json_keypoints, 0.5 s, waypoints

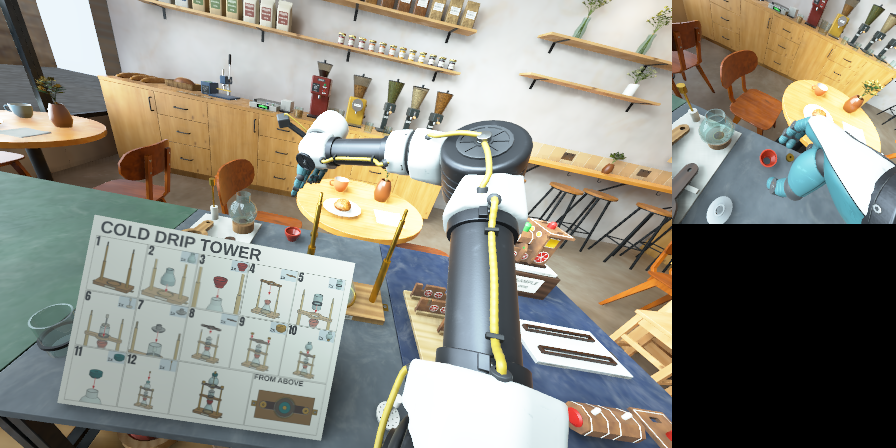R 572 -598 996, 24 14 -96, 50 -87 0, 54, tips 15 12 125, 23 82 126, 6 81 125, -10 40 66, -21 39 60. Base. Head -57 23. Camera 159 -83 1274, 40 -77 -50, -82 -54 19
{"arm": {"points": [543.0, -615.1, 1111.0, 553.4, -565.9, 996.0, 590.3, -630.0, 995.7], "thumb": [15.1, 12.4, 124.7], "index": [23.5, 81.6, 125.5], "middle": [6.3, 81.2, 125.1], "ring": [-9.9, 40.4, 66.1], "little": [-21.5, 38.8, 59.9]}, "base": [0.0, 0.0, 0.000], "head": [-1.000, 0.398]}

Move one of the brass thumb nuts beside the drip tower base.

{"arm": {"points": [512.1, -729.1, 1018.5, 552.6, -682.4, 909.2, 567.8, -755.1, 909.0], "thumb": [15.2, 12.1, 124.8], "index": [23.4, 81.8, 125.6], "middle": [6.3, 82.1, 125.3], "ring": [-9.9, 40.4, 66.2], "little": [-21.3, 38.8, 60.0]}, "base": [0.1, 0.1, 0.000], "head": [-0.998, 0.399]}
